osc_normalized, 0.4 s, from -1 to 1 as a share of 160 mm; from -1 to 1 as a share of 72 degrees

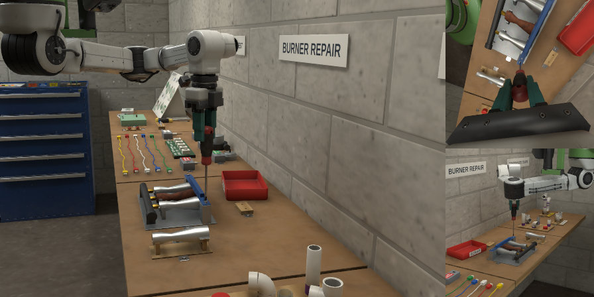R 719 -14 242, 0 -1 -100, 81 59 0, 31. Base. Camera 476 -1125 481, 25 94 -23, 97 -25 1

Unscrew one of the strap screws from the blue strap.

[0.001, -0.013, 0.001, 0.001, 0.004, 0.706, 1.00, 0.000, 0.000, 0.000]
